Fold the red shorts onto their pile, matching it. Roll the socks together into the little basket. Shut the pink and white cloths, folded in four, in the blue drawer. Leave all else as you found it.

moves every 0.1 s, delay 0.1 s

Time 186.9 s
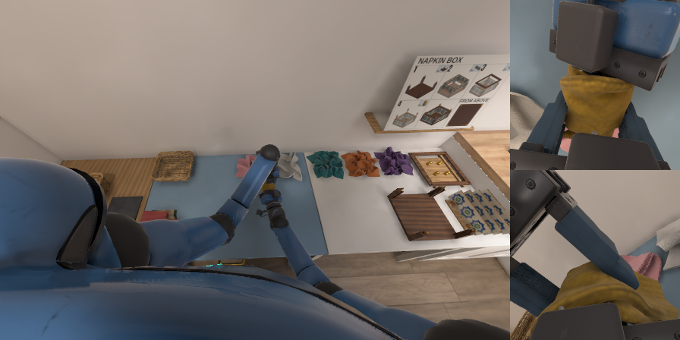C556 R511691370477500597581556519008e548651247 L513693361499600500403500477056e470644294

hold
hold
hold
L501499500500500499494
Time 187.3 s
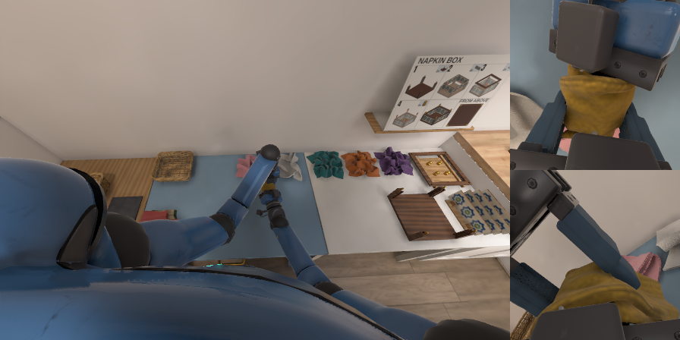C556 R511691370477500597581556519010e548651247 L513693361499600500403499477058e470644295

hold
hold
hold
hold
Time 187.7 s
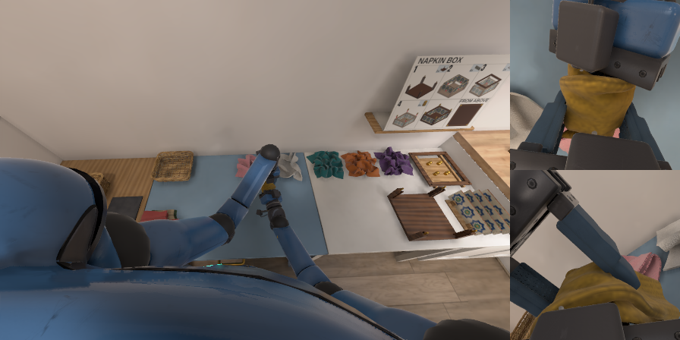C556 R511691370477499597581555519010e548651247 L513693361499600500403499477058e470644295

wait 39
R499500499
hold
R499500498
hold
R500500496
